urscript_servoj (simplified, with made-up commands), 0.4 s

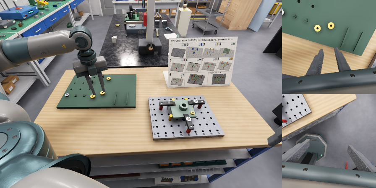R joints 103 55 -84 128 -73 98 -105, 453 -260 224, 0 0 -100, 0 -100 0, 128. L joints 79 85 -73 126 -87 95 -81, 417 467 127, 0 -1 -100, 84 -54 0, 37. Torso joints 715. Base. Head 31 45. Camera 124 43 573, 61 36 -71, 51 -86 0
right: servoj([1.8002, 0.9644, -1.4640, 2.2424, -1.2824, 1.7161, -1.8350])
right: rq_move(0)
left: servoj([1.3763, 1.4816, -1.2796, 2.1993, -1.5229, 1.6559, -1.4197])
left: rq_move(182)
set_torso([0.715])
set_base([0.000, 0.000, 0.0000])
set_head([0.5395, 0.7837])

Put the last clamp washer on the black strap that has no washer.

right: servoj([1.7998, 0.9633, -1.4645, 2.2410, -1.2831, 1.7168, -1.8354])
left: servoj([1.3195, 1.6773, -1.2797, 2.0189, -1.5295, 1.5987, -1.6781])
set_base([0.000, 0.000, -0.0002])
